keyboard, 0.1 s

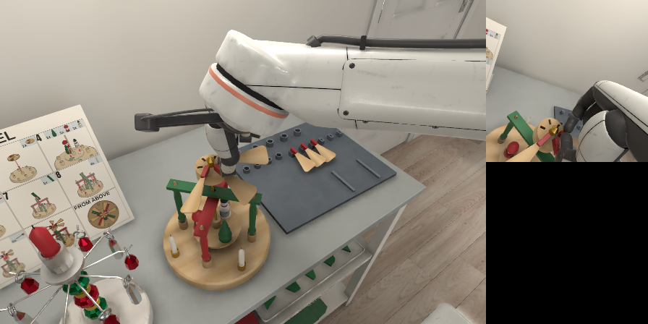R -30 387 422, -2 99 10, -12 -11 99, 0, tips 24 53 154, 26 77 157, 9 64 89, -14 61 79, -31 59 72. Base. Camera 644, 1 68 73, 100 -1 0

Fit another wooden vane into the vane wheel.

> s2 e4
